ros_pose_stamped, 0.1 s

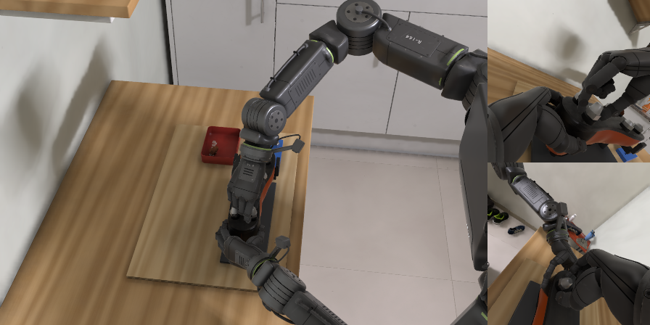R 518 -63 152, 0 -2 -100, 24 97 -2, 15, tips 12 20 104, 13 59 105, 5 37 62, -8 33 55, -18 33 50. L 533 -58 107, -1 -97 -26, -100 1 0, 59, tips 12 -5 105, 17 -77 105, 3 -76 105, -11 -75 102, -23 -73 92. Base. Camera 408 816 1118, 10 -72 -68, -99 -14 0
right_pose: {position: {x: 0.5178, y: -0.0633, z: 0.1519}, orientation: {x: 0.121, y: 0.993, z: -0.011, w: 0.001}}
right_gripper: {position: 0.0153}
right_thumb: {thumb_x: 0.0125, thumb_y: 0.0200, thumb_z: 0.1042}
right_index: {index_x: 0.0130, index_y: 0.0591, index_z: 0.1051}
right_middle: {middle_x: 0.0054, middle_y: 0.0367, middle_z: 0.0618}
right_ring: {ring_x: -0.0080, ring_y: 0.0333, ring_z: 0.0549}
right_little: {little_x: -0.0182, little_y: 0.0332, little_z: 0.0498}
left_pose: {position: {x: 0.5325, y: -0.0581, z: 0.1069}, orientation: {x: 0.560, y: -0.562, z: 0.429, w: 0.432}}
left_gripper: {position: 0.0594}
left_thumb: {thumb_x: 0.0124, thumb_y: -0.0047, thumb_z: 0.1046}
left_index: {index_x: 0.0174, index_y: -0.0772, index_z: 0.1053}
left_middle: {middle_x: 0.0034, middle_y: -0.0763, middle_z: 0.1050}
left_ring: {ring_x: -0.0106, ring_y: -0.0745, ring_z: 0.1018}
left_little: {little_x: -0.0232, little_y: -0.0727, little_z: 0.0924}
base: {forward: 0.0000, left: 0.0000, turn_left: 0.000}

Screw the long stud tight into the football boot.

right_pose: {position: {x: 0.5169, y: -0.0628, z: 0.1522}, orientation: {x: -0.144, y: 0.990, z: -0.004, w: 0.002}}
right_gripper: {position: 0.0143}
right_thumb: {thumb_x: 0.0126, thumb_y: 0.0205, thumb_z: 0.1042}
right_index: {index_x: 0.0129, index_y: 0.0589, index_z: 0.1051}
right_middle: {middle_x: 0.0054, middle_y: 0.0369, middle_z: 0.0615}
right_ring: {ring_x: -0.0080, ring_y: 0.0333, ring_z: 0.0551}
right_little: {little_x: -0.0180, little_y: 0.0332, little_z: 0.0495}
left_pose: {position: {x: 0.5325, y: -0.0585, z: 0.1069}, orientation: {x: 0.559, y: -0.562, z: 0.429, w: 0.432}}
left_gripper: {position: 0.0443}
left_thumb: {thumb_x: 0.0131, thumb_y: -0.0356, thumb_z: 0.0996}
left_index: {index_x: 0.0170, index_y: -0.0611, index_z: 0.1048}
left_middle: {middle_x: 0.0043, middle_y: -0.0661, middle_z: 0.1035}
left_ring: {ring_x: -0.0097, ring_y: -0.0691, ring_z: 0.1015}
left_little: {little_x: -0.0236, little_y: -0.0737, little_z: 0.0916}
base: {forward: -0.0002, left: -0.0002, turn_left: 0.000}
